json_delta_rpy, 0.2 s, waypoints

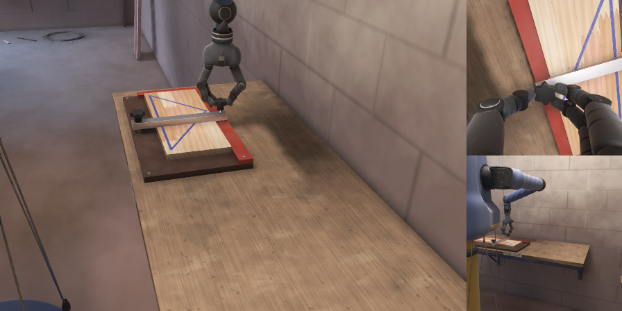R 775 20 921, -1 1 -100, -87 49 2, 30, tips 0 -27 176, 15 28 178, -15 24 177. Base. Camera 203 -1236 1475, 39 79 -48, 90 -43 2

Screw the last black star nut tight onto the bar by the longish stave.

{"arm": {"position": {"x": -2.2, "y": -3.0, "z": 0.4}, "rotation": {"roll": 0.0, "pitch": -0.4, "yaw": 0.7}, "grip": 0.09, "thumb": {"thumb_x": 0.0, "thumb_y": 19.0, "thumb_z": -6.5}, "index": {"index_x": 0.0, "index_y": -19.5, "index_z": -6.5}, "middle": {"middle_x": 0.0, "middle_y": -9.5, "middle_z": -2.5}}}
